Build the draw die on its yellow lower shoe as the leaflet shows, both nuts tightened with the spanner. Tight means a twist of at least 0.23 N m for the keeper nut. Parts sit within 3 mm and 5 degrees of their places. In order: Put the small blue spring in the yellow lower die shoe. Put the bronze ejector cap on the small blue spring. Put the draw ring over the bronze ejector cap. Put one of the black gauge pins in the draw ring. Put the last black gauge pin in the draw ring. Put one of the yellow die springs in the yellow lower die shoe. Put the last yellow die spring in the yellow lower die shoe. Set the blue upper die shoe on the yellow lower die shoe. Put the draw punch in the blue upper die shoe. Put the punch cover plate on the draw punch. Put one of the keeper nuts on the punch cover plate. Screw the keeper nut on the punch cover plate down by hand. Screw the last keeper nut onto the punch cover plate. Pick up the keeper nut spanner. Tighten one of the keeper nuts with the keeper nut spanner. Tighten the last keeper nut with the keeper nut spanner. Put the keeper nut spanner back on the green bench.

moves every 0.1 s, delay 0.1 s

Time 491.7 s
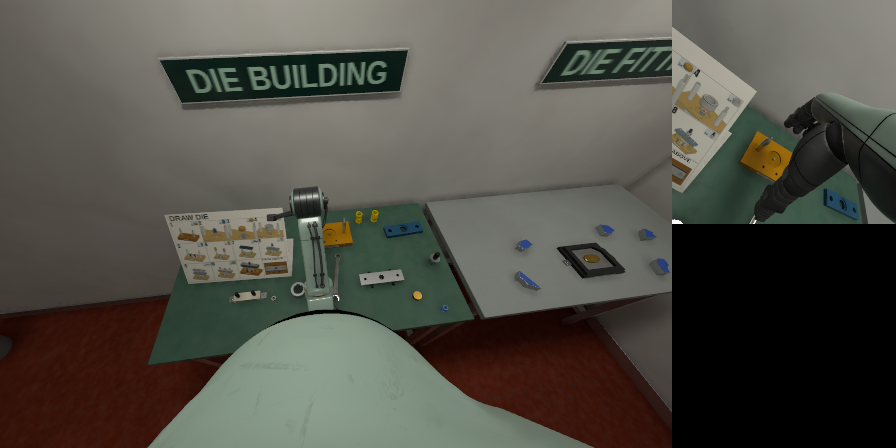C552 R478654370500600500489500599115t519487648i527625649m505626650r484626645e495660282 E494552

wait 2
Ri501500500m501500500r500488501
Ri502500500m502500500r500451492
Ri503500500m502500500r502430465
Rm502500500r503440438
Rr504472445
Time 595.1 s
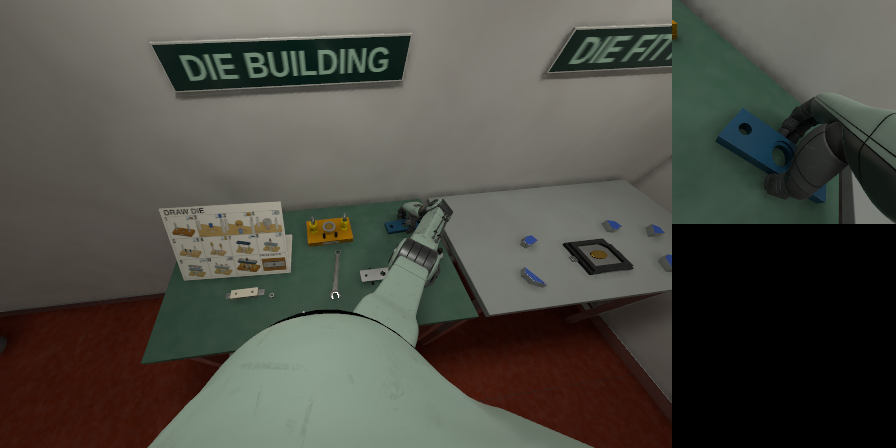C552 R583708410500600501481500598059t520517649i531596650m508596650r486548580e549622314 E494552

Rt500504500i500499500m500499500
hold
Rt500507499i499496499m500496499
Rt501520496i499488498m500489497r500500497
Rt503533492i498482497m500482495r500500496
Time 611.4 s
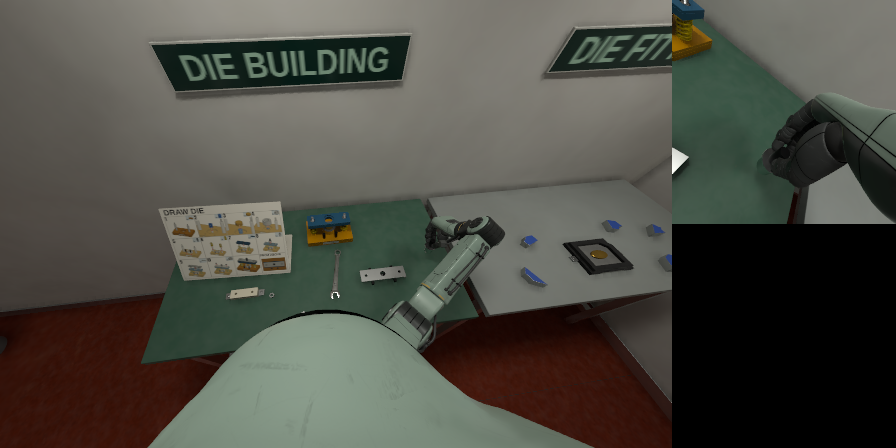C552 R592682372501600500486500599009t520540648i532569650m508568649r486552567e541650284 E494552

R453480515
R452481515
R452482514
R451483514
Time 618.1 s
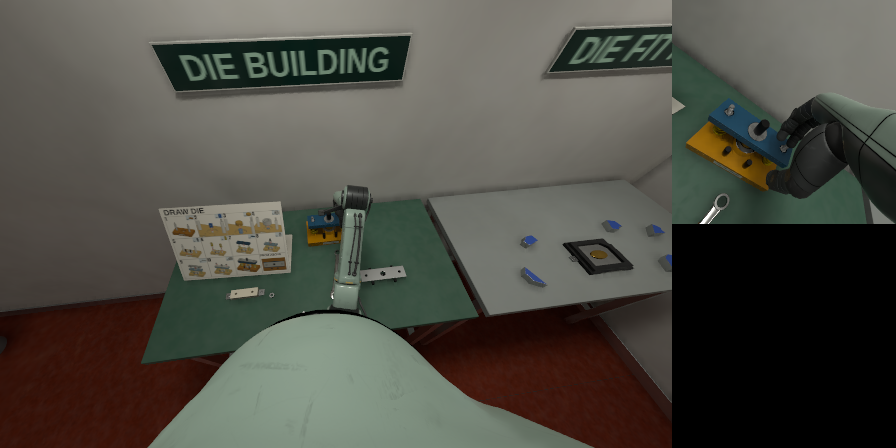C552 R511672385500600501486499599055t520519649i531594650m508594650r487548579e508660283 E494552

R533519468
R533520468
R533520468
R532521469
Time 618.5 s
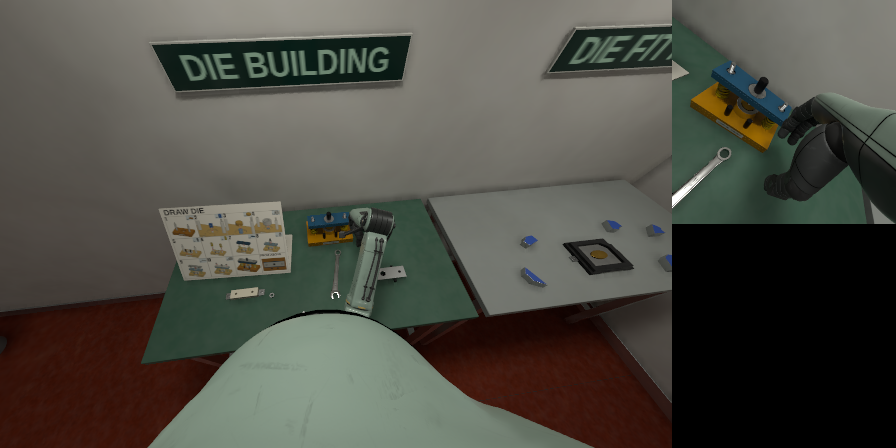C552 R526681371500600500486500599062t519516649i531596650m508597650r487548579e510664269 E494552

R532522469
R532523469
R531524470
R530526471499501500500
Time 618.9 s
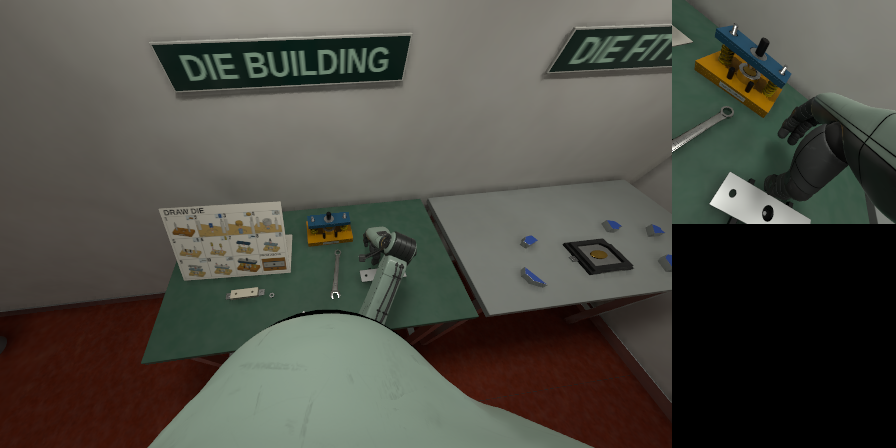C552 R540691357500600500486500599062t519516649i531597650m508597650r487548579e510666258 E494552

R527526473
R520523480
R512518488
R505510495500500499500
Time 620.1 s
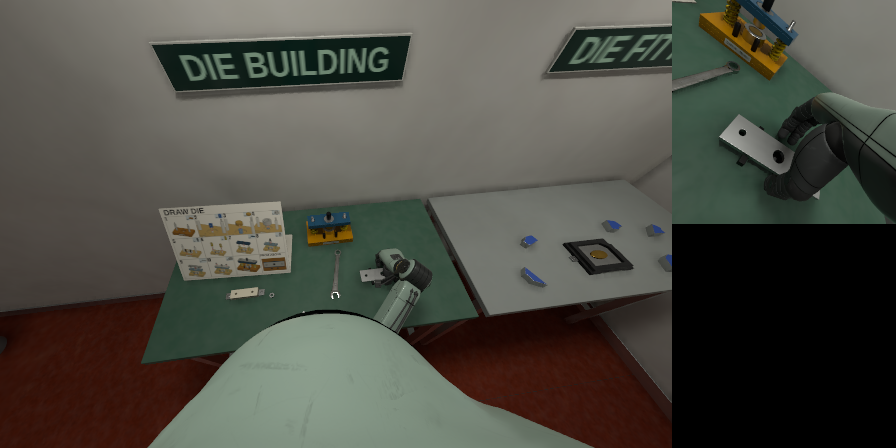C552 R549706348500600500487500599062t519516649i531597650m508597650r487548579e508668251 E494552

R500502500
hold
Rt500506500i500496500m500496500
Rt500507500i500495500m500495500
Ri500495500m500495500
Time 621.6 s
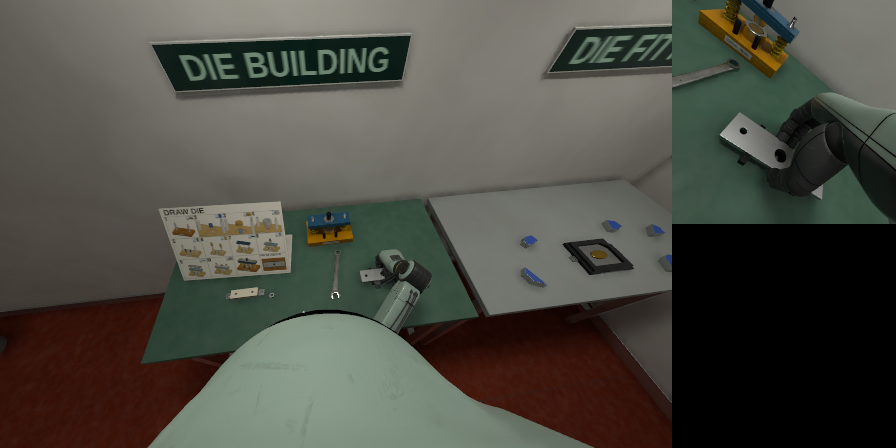C552 R549706348500600500487500599042t520526648i530587650m508587650r487548575e508668251 E494552

Rr500500497
Rr500501497
R500493500r500501497
R499482501
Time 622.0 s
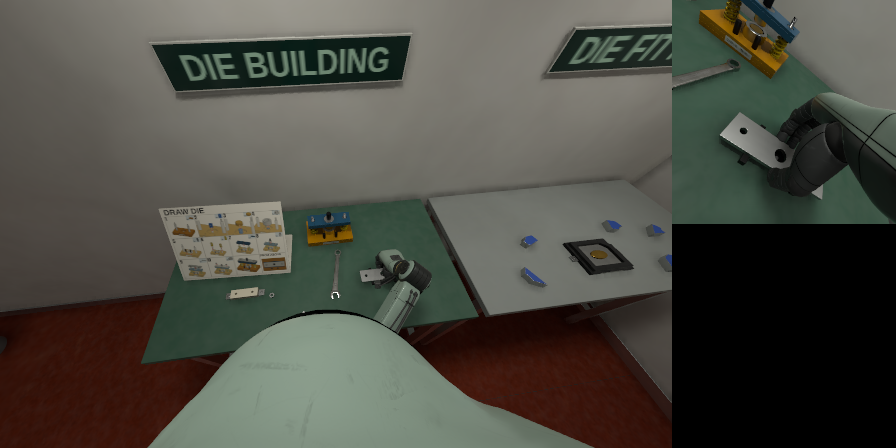C552 R549706347500600500487500599042t520526648i530587650m508587650r486549571e508667251 E494552

R493470507r500501497
R485460515
R477459522
R472463527r500501499
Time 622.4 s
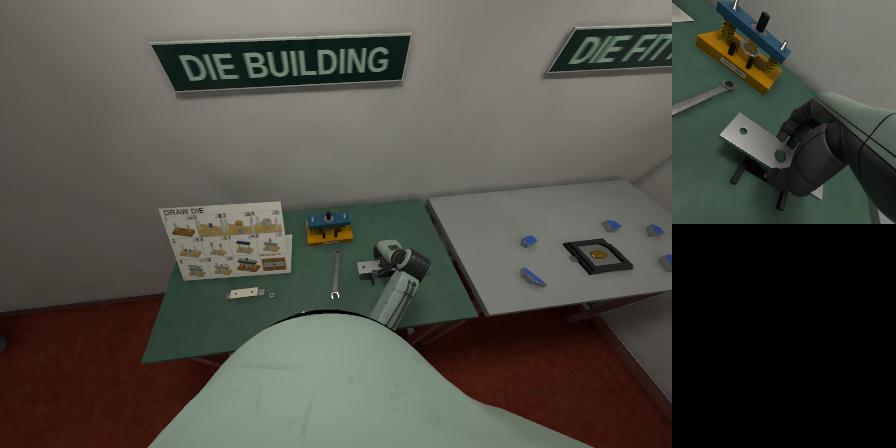C552 R543691354500600500487500599042t520526648i530587650m508587650r486550568e510667257 E494552

R470469530
R468472532
R467474532
R466476533
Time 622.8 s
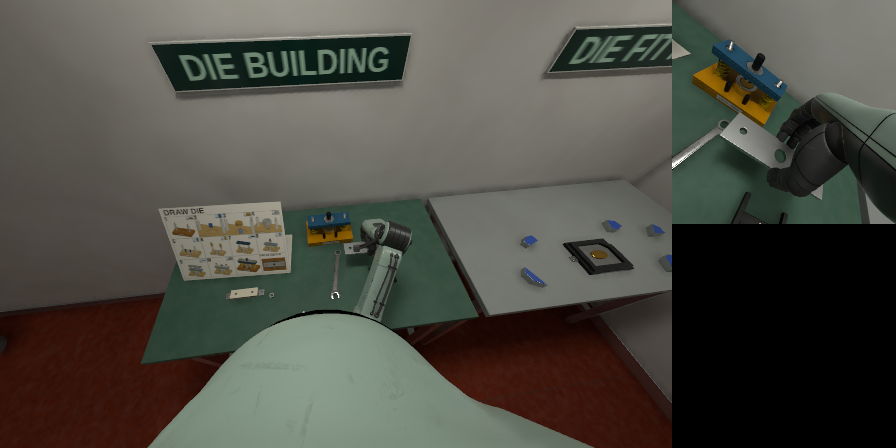C552 R529679367501600500487500599042t520526648i530587650m508587650r486551568e511664269 E494552

R465479533
R465481534
R464483534500499500500
R463485534
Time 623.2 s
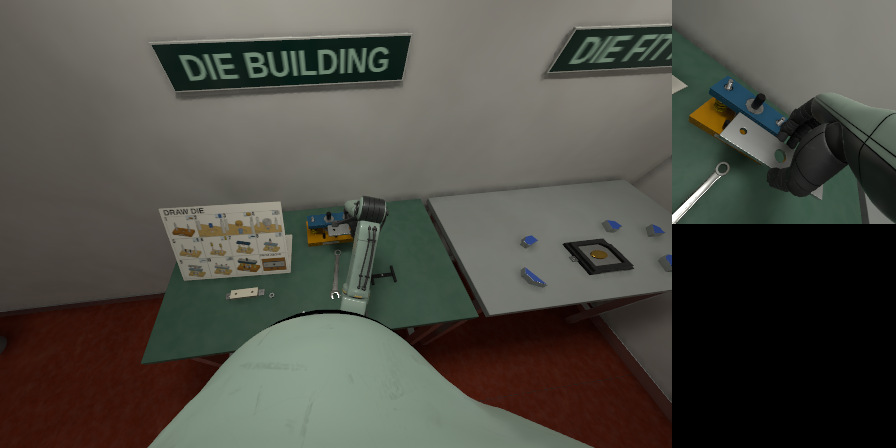C552 R513671382501600499486501599042t520526648i530587650m508587650r486551568e509660283 E494552

R464489535
R464493535
R469500530
R479509520
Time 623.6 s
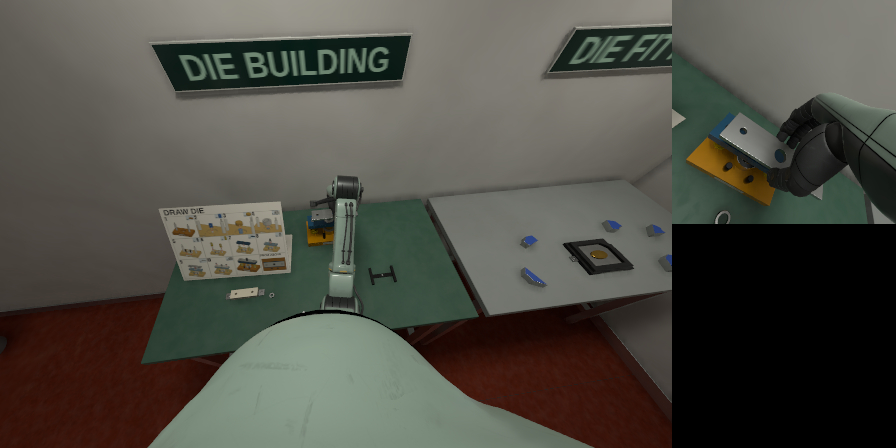C553 R498669397501600498486502599042t520526648i530587650m508587650r486551568e503654294 E494552

R489510510
R496504503
hold
hold
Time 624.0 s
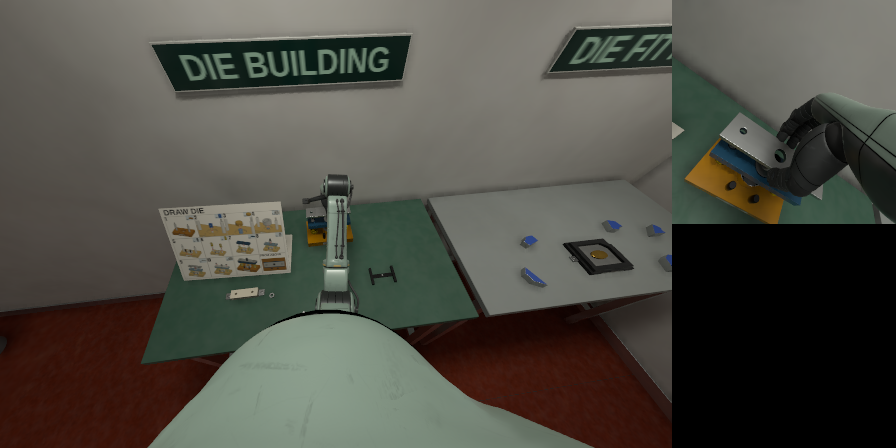C552 R494672400501600499486501599042t520526648i530587650m508587650r486551568e502654295 E494552

R501499499
hold
R501499499
hold
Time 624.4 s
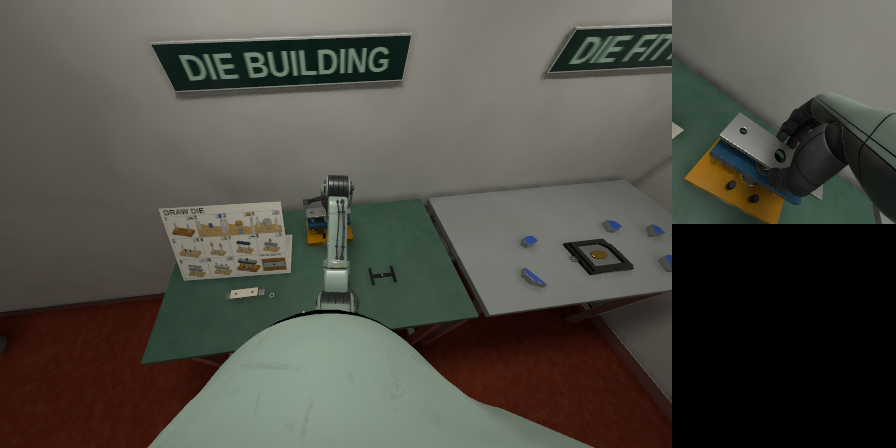C552 R495672400501600499486501599042t520526648i530587650m508587650r486551568e502654295 E494552

hold
hold
R500499499500499501500
R500501499
R500502500
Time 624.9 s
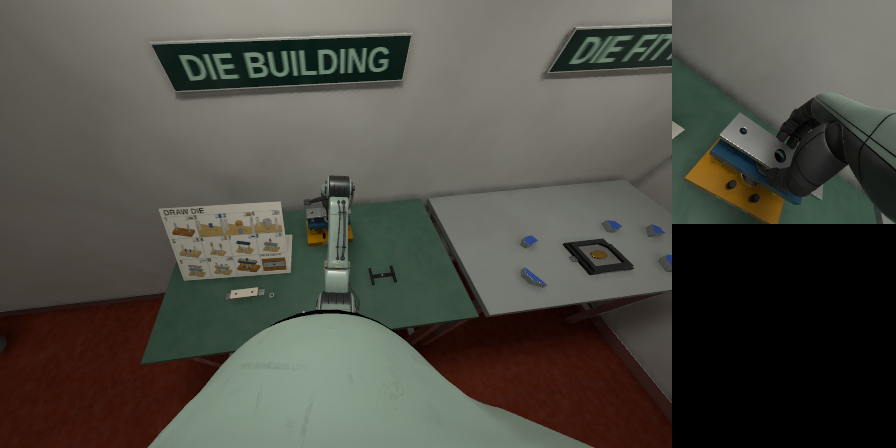C552 R495673400500600499485501599042t520526648i530587650m508587650r486551568e503654294 E494552

R500503500
R500503500
R500503499
R500503499
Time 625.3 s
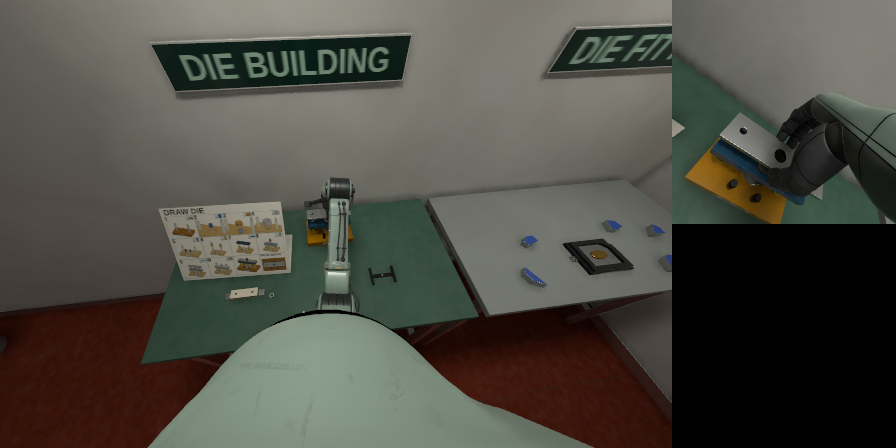C552 R495675400500600499485501599042t520526648i530587650m508587650r486551568e503654294 E494552

R500503499
R500502500
R500502500
R500503499
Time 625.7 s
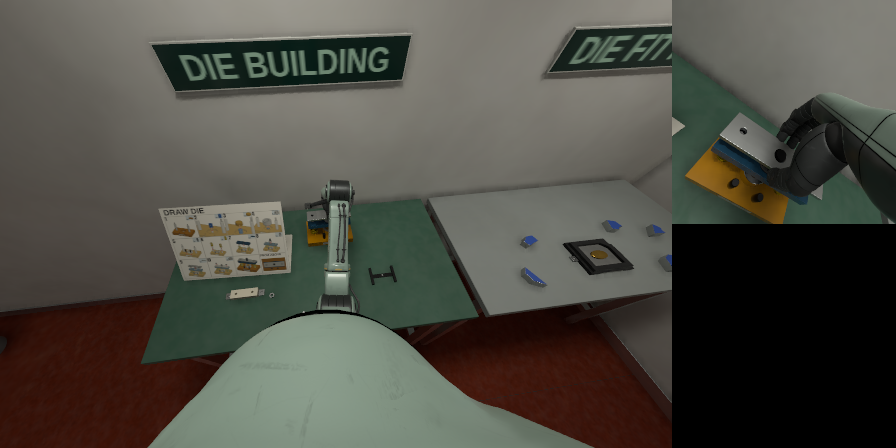C552 R495677400500600499485501599042t520526648i530587650m508587650r486551568e503655293 E494552

R500503499
R500503500
R500504500
R500503499
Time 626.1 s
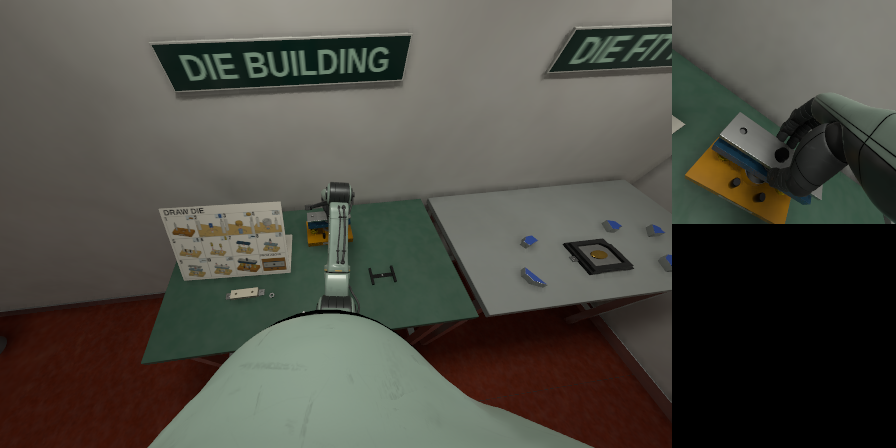C552 R495679400500600499485501599042t520526648i530587650m508587650r486551568e503655292 E494552

R500503499
R500503500t502531491
R500503500
R500501499
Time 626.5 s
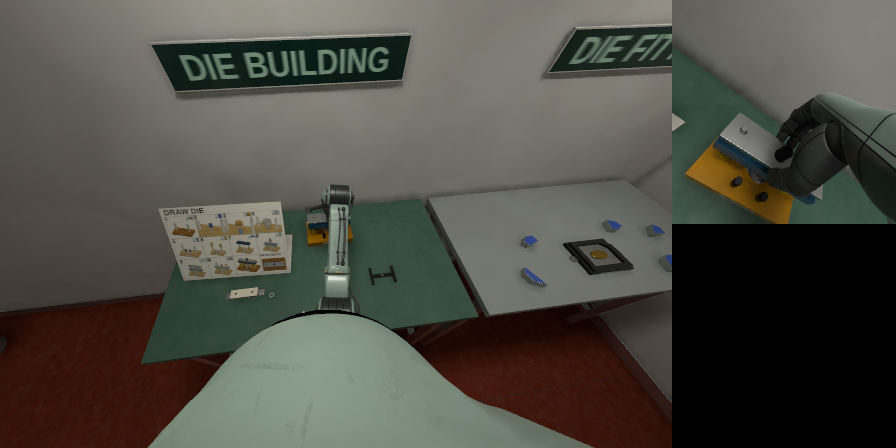C552 R495682400500600499485501599042t520526648i530587650m508587650r486551568e502656291 E494552

R500500499
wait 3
R500500499t501516497i499491499m500492498
Rt500501500i500499500m500499500
Rt500499500i500501500m500501500
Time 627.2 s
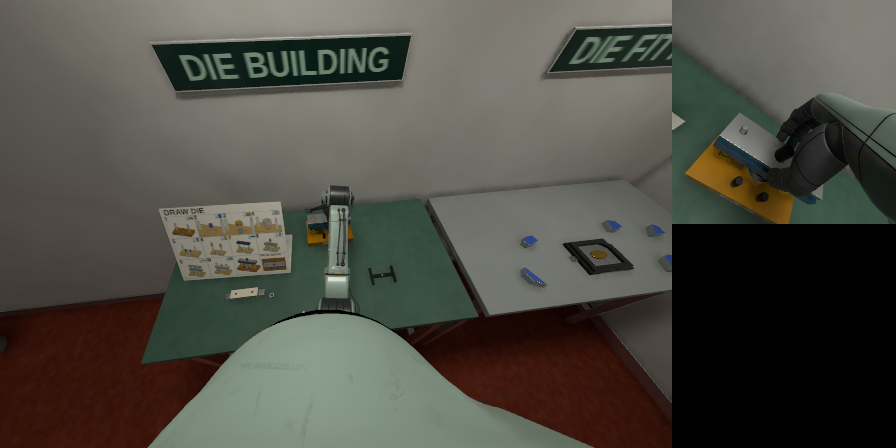C552 R495682400500600500485500599042t520525649i530587650m508587650r486551568e502656291 E494552

hold
Rt500499500i500501500m500501500
Rm500501500
Rt500497500i500503500m500503500
hold
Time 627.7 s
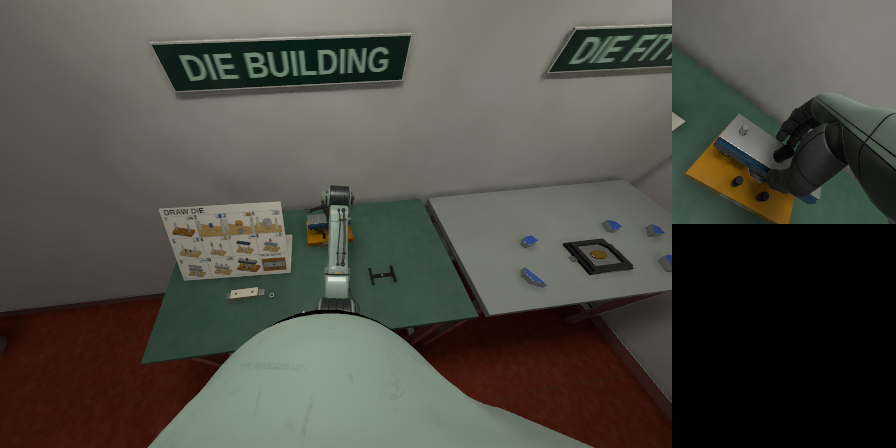C552 R495682400500600499485500599047t519524649i531590650m508590650r486551568e502656291 E494552

R500496500
R500488500i500499500m500499500r500498505
R500479500r500497508
R500473500r500497508
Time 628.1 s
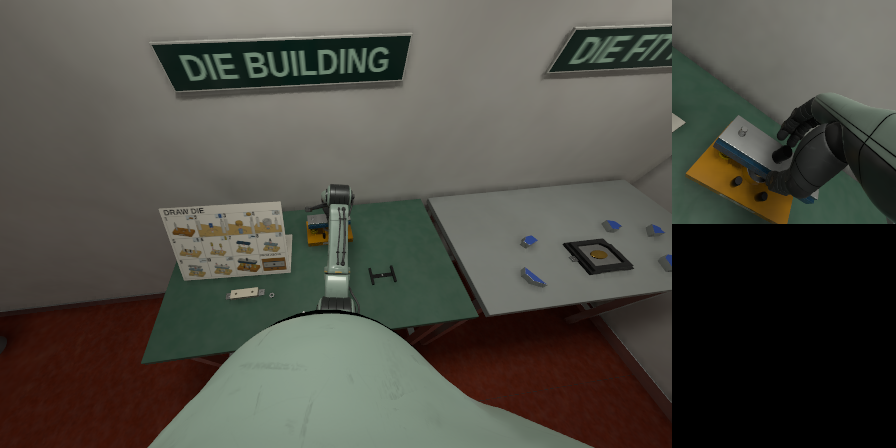C552 R495680400500600499485501599051t519522649i531592650m508592650r487551569e503655292 E494552

R500475500r500499507
R500482501
R500490500
hold
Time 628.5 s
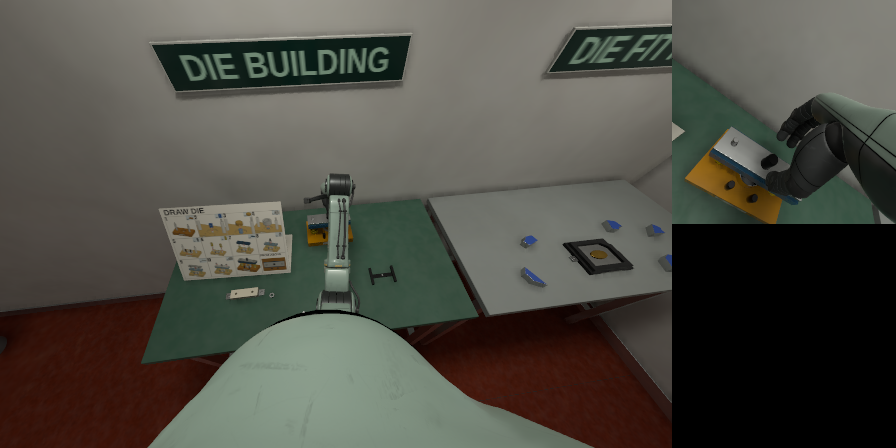C552 R495670400500600500485500599050t519521649i531591650m508590650r487548578e503653296 E494552

Rr500500501
hold
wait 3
R499499501
hold
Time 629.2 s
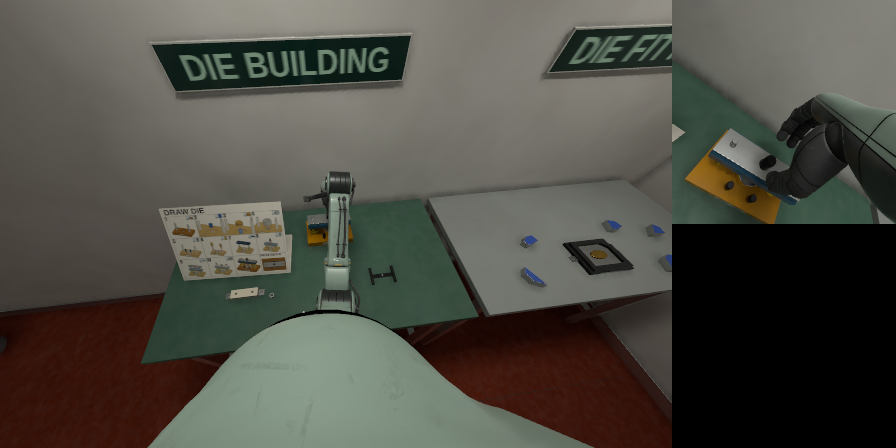C552 R495668400500600499485501599050t519521649i531591650m508590650r487548580e503653297 E494552

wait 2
Rt500499500i500502500
Rt500492502i498510502m499490496
Rt500480502i495520502m498473476
Rt500473500i491527499m499465454
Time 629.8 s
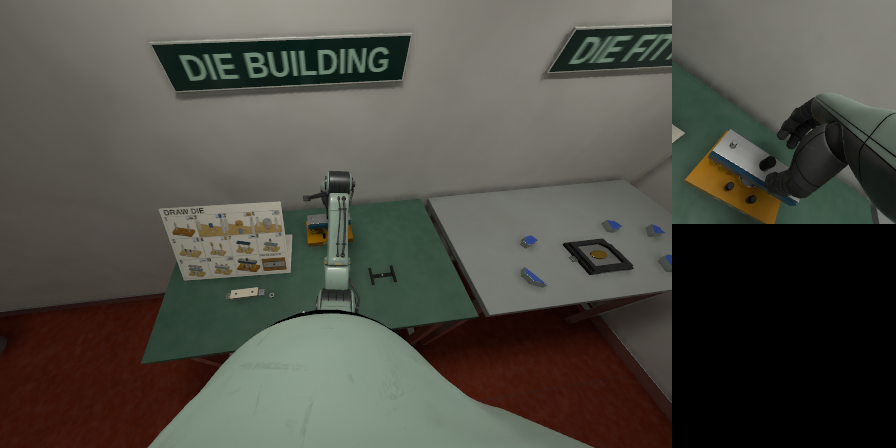C552 R494668400500600499485501599058t519512650i529602652m507577642r487548580e503653297 E494552

Rt500475497i493524496m501475448
Ri494514496m501489470
Rm501497489
Rm501500495
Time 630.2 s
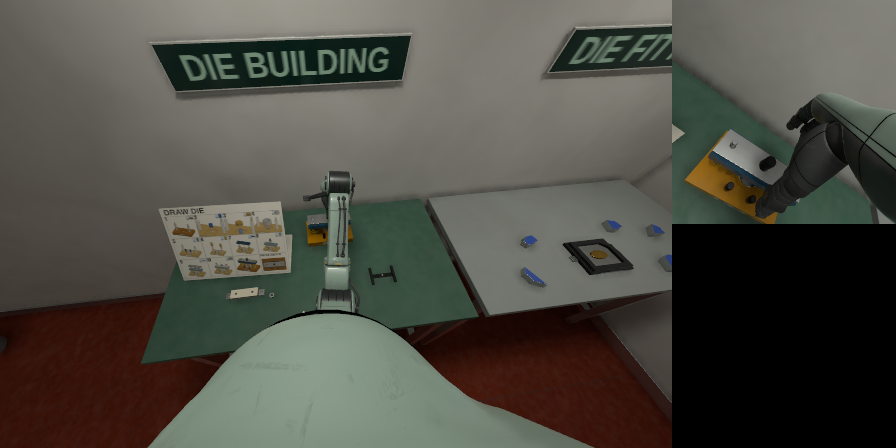C552 R494668400500600499485501599080t519489648i521624648m507552594r487548580e503653297 E494552

hold
Rm500501497
hold
hold
R494504491500503500500t500508501i500490502
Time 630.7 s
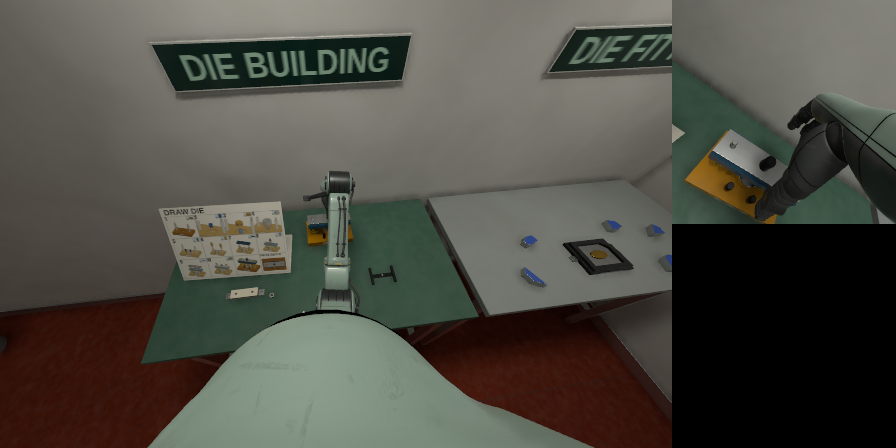C552 R494668400500600499485501599082t519488648i520625648m508552590r487548580e503653297 E494552

R488508481500506500500t500511501i500487502
R481513472500509500500t500513501i500485501
R476516465500512500500t500511500i500488500
R474518461500513500500t500511500i500489499
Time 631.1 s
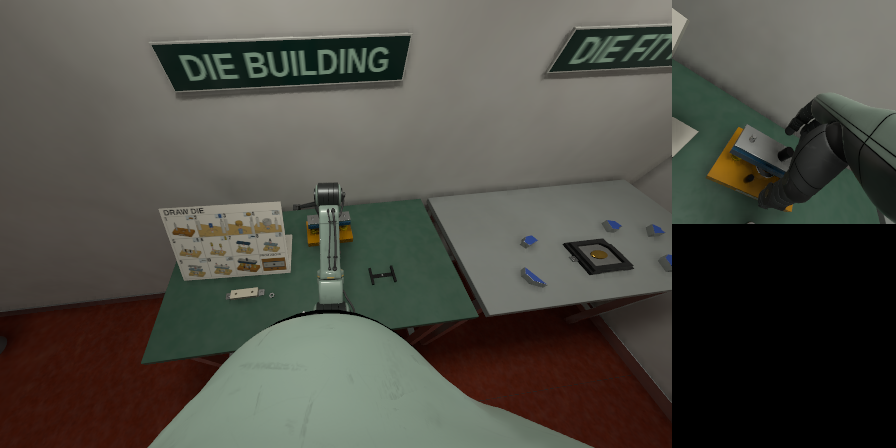C552 R487674389499600500499500600059t519502649i520608650m508552590r487548580e498659285 E494552

R474519461500513500500t500510499i500490494
R474519461499513500500t500510493i500490488
R474519461499512500500t502511485i502491484
R474519462499512500500t502510483i502491487
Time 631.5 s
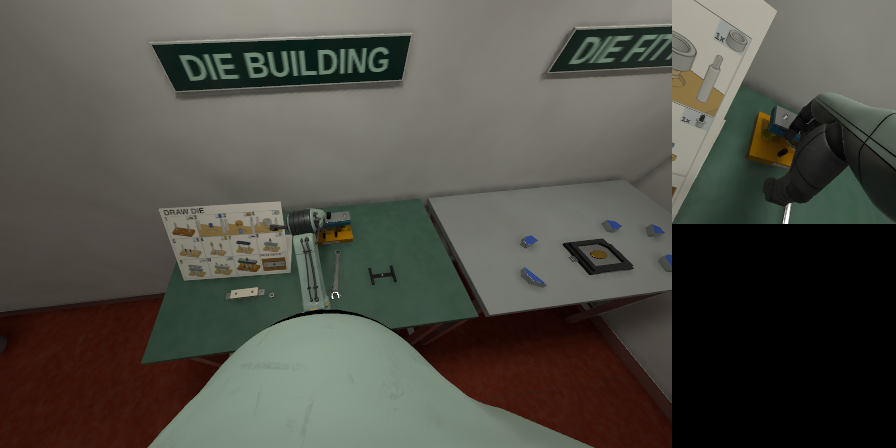C552 R477681373499600500517500599040t520514645i520595641m508552590r487548580e495664271 E494552

R474519462499513500500i502491493
R475520461499513499500t501506493i502490497
R475520462499513499500t501507497i501494499
R474520462500512500500t501510499i501495500
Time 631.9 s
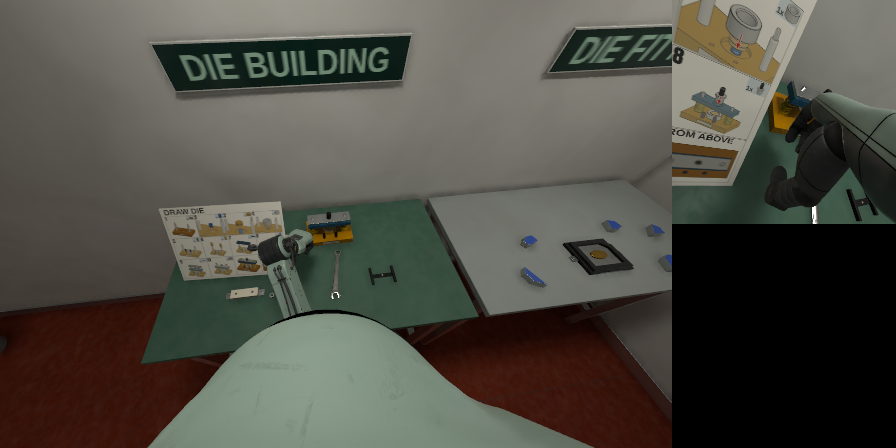C552 R464690354500600500539500592023t522525629i523582630m508552590r487548580e495667255 E494552

R474521462500512501500t499499501i500498499
R475522462499513501500t500504498i501491497m500500497r500501497
R475522463498513500500t500499499i500499500m500500499r500501500
R475523464498512500500t501504499i500501501m500500501r500500501
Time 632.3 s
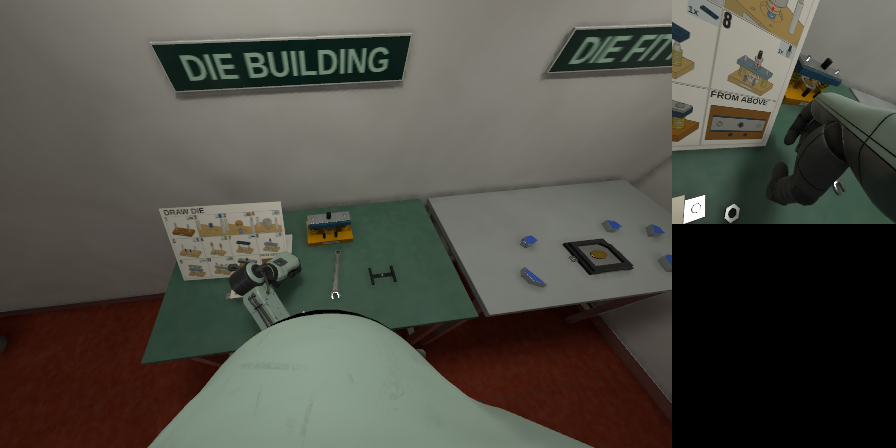C552 R453700337500600501556499583015t522530628i524576629m508552588r486549578e496668249 E494552

R476523466499511500500t500501500i499502501m500500502r500500501
R482522473499508500500t501507498i501494498m500500498r500500498
R488518483498505500500t500501500i500501500m500500501r500499500
R494510492498503501500t500501501m500500501r500500501
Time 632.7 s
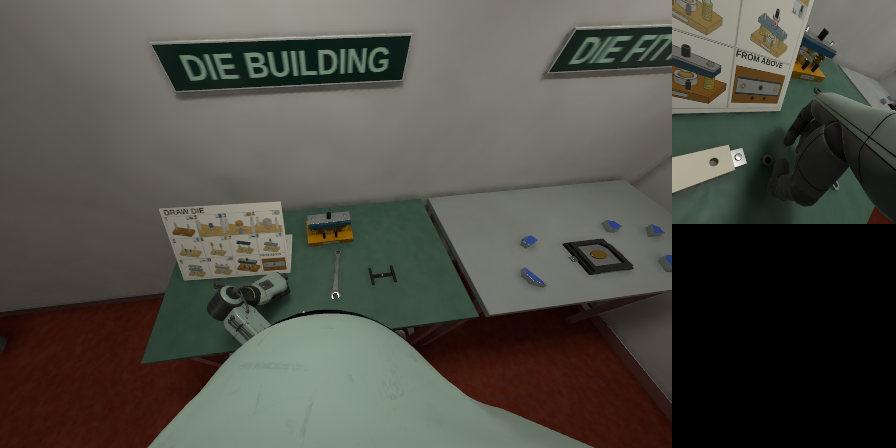C552 R445709325501600501567498575010t523534627i524575629m508552588r487549578e495668248 E494552

R498503498
hold
hold
R497501504
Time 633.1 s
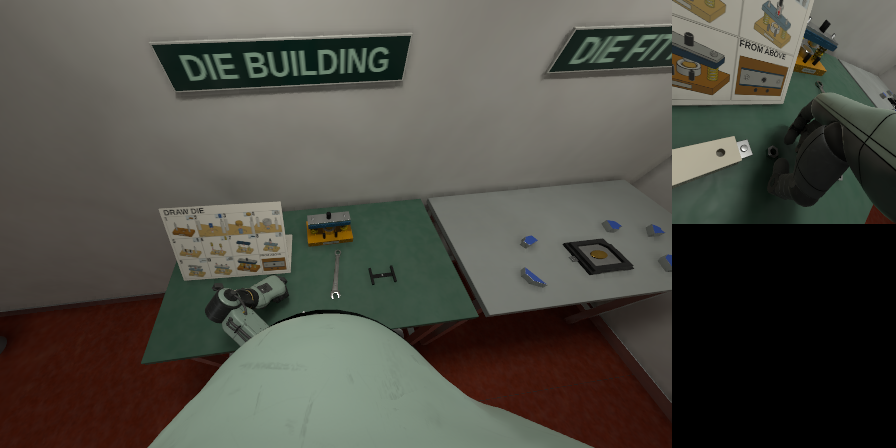C552 R445710324500600500567500574013t522533629i523579630m508552590r486549580e495668248 E494552

R494502506
R495504505
R498507502
R500508500
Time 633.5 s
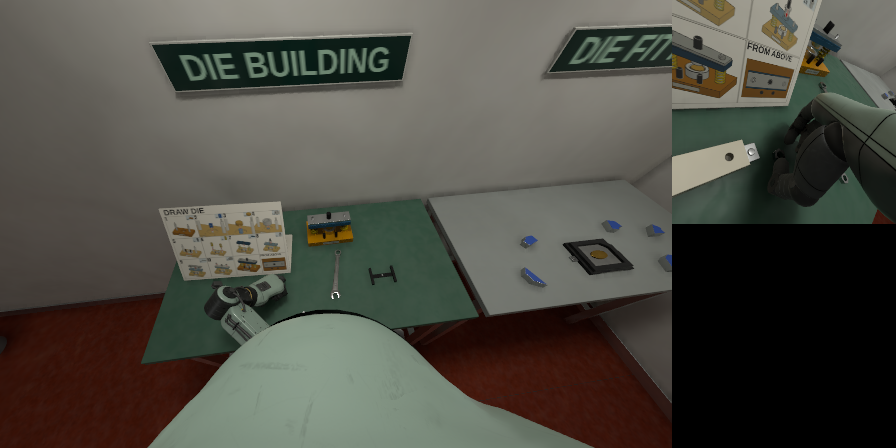C552 R443712326500600500567500574013t522533629i523579630m508552590r486549580e493668249 E494552

R500507499
R500504500
hold
Ri500500501
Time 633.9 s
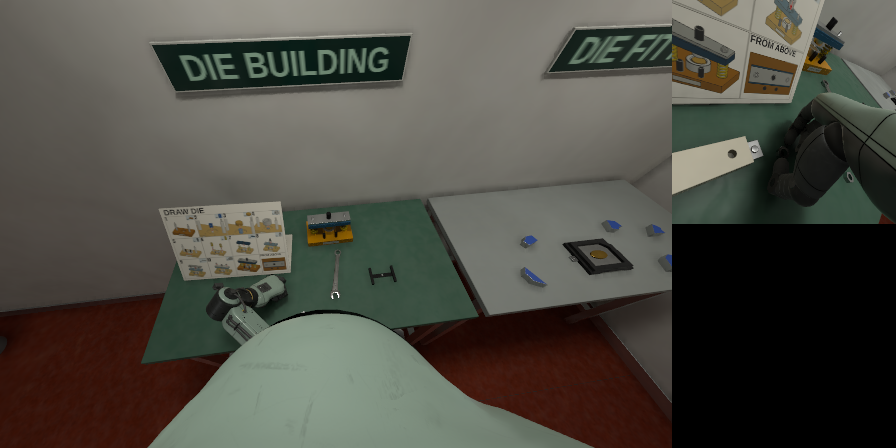C552 R443714326500600500567500574013t522533629i523579630m508552590r486549580e493668249 E494552

hold
Rt500502500i500499501
Rt500505500i500496501
hold
Ri501495500
Ri501495500
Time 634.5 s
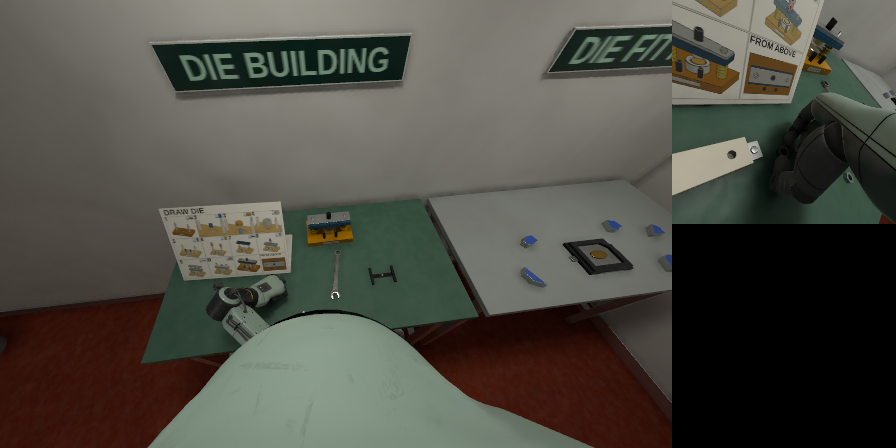C552 R443714326500600500567500574006t523538629i524575630m508552590r486549580e493668249 E494552

Rt500501500
Rt500502500i500496501
R500502500t500499499i499500500m500500499r500500499
Rt500501498i500498499m500500496r500500496
hold
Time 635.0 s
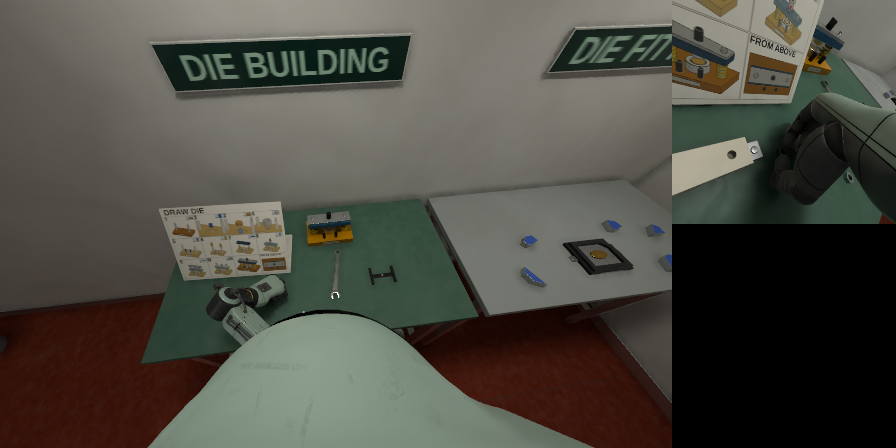C552 R443714326500600500567500574005t522538629i524571630m508552589r486549579e493668249 E494552

R500501499t500504499i500497500m500500496r500500496
Rt500503500m500500496r500500497
Rm500500496r500500497
Rt501503499i501497499m500500496r500500497
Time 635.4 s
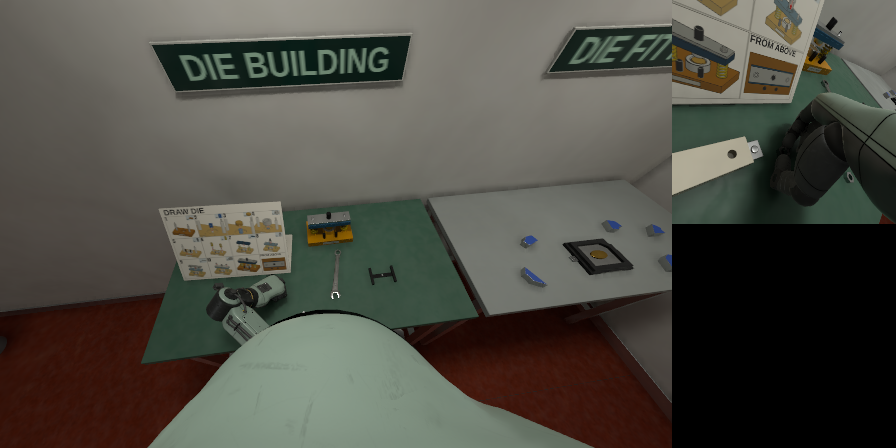C552 R443714326500600500567500574004t522539628i524571630m508553584r487549575e493668249 E494552

Rt501504499m500500496r500501497
R500501500r500501497
R499497500m500501497
R499493500r500501498
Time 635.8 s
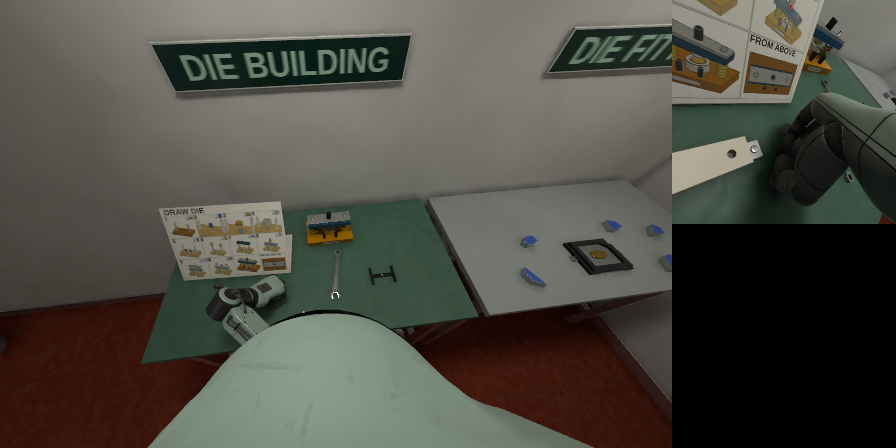C552 R443714326500600500567500574003t523539628i525571630m508553579r486550571e493668249 E494552

R500490500
R500489500
R501488501
R504486503500499500500
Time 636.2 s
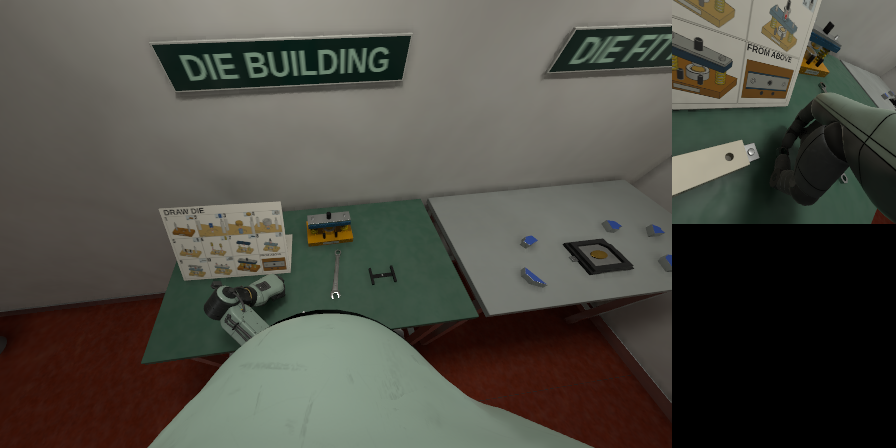C552 R443709326500600500567500574004t523539628i525571630m508554578r486551569e493668249 E494552

R513480511500494500500
R523475519500490500500
R529473527500487500500
R531475534500486499500
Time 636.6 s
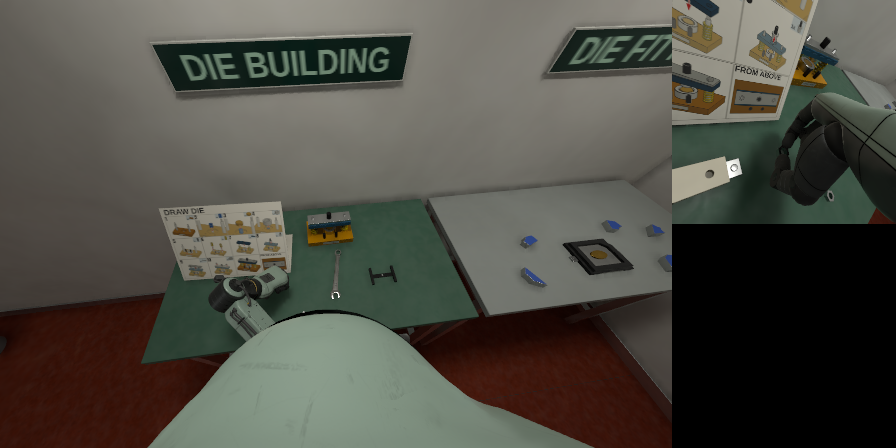C552 R450700332499600500559501581004t523539628i525571630m508554578r486551569e496668249 E494552

R529478539501486499500
R526480542501487500500
R524481544501487500500
R523482546501487500500
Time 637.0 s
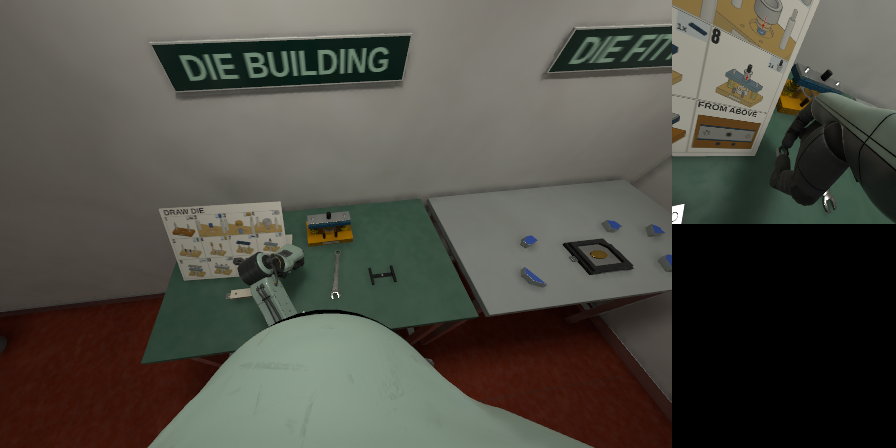C552 R462690350500600499540501592004t523539628i525571630m508554578r486551569e495667255 E494552

R521485547501488500500
R519486548501488500500
R517487550501489500500
R516489551501489500500
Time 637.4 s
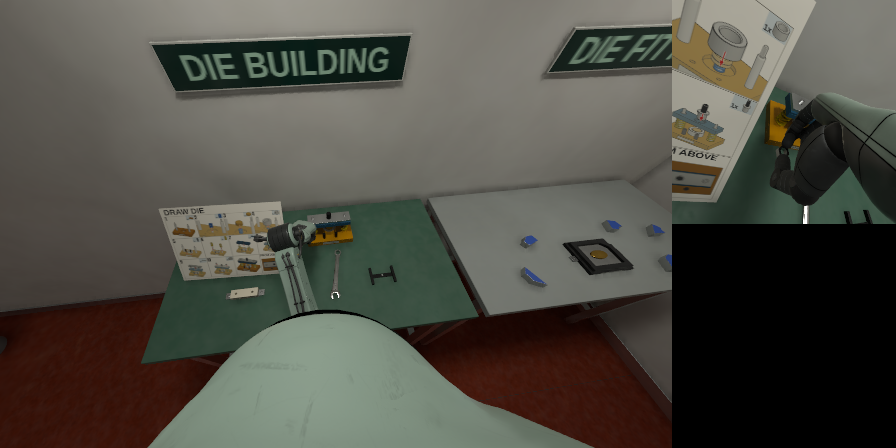C552 R470684368500600499524501597004t523539628i525571630m508554578r486551569e493665266 E494552

R514491551501489500500
R512494549501490500500
R509499540502493500500
R505503528502495501500
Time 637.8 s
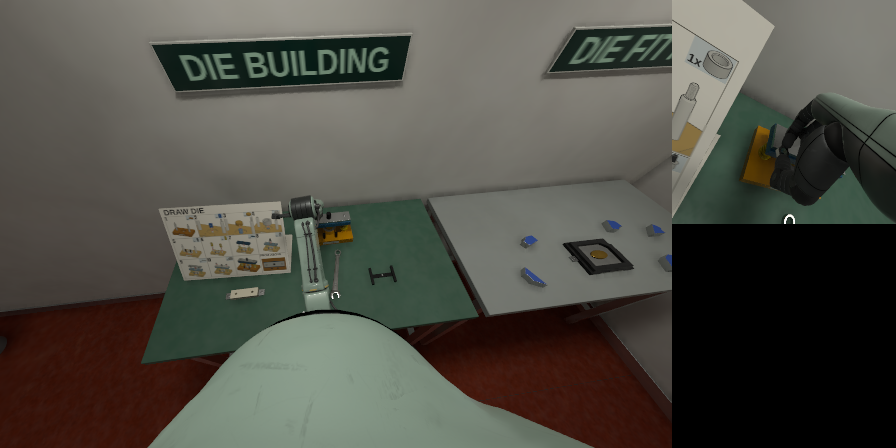C552 R478680393500600499506501600004t523539628i525571630m508554578r486551569e494658287 E494552

R501503514
hold
R499500500
hold
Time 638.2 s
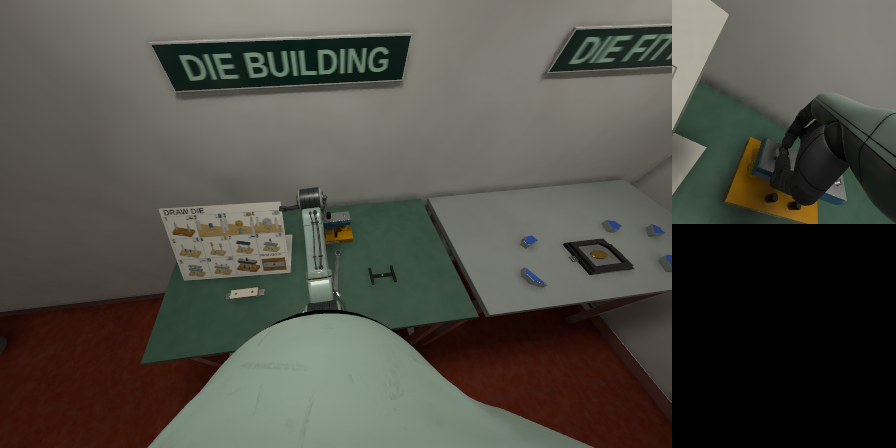C552 R479681398499600500503500600004t523539628i525571630m508554578r486551569e495657289 E494552

hold
R499503500
R499504501
R499505500
